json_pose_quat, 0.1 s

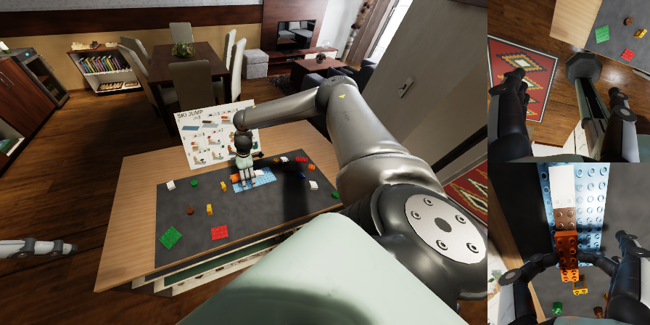R 539 -308 55, 0 1 -100, -98 21 0, 25, tips 0 -23 130, 23 78 145, 0 19 131, -23 79 145. L 351 250 384, 0 -1 -100, 0 -100 1, 126, tips 0 76 145, 23 -74 147, 0 -74 147, -23 -74 147. Base. Head -33 48. Camera 120 -43 692, 56 -36 -74, -54 -84 0
{"right": {"position": [0.539, -0.308, 0.055], "rotation": [0.003, -0.627, 0.779, 0.001], "gripper": 0.025, "thumb": [0.000, -0.023, 0.130], "index": [0.023, 0.078, 0.145], "middle": [0.000, 0.019, 0.131], "ring": [-0.023, 0.079, 0.145]}, "left": {"position": [0.351, 0.250, 0.384], "rotation": [0.003, 1.000, 0.000, -0.001], "gripper": 0.126, "thumb": [0.000, 0.076, 0.145], "index": [0.023, -0.074, 0.147], "middle": [0.000, -0.074, 0.147], "ring": [-0.023, -0.074, 0.147]}, "base": [0.000, 0.000, 0.000], "head": [-0.570, 0.834]}

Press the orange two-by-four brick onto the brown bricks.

{"right": {"position": [0.538, -0.308, 0.044], "rotation": [0.003, -0.628, 0.778, 0.002], "gripper": 0.010, "thumb": [0.000, -0.005, 0.118], "middle": [0.000, -0.009, 0.113], "ring": [-0.023, 0.078, 0.145]}, "left": {"position": [0.350, 0.251, 0.384]}, "head": [-0.569, 0.834]}
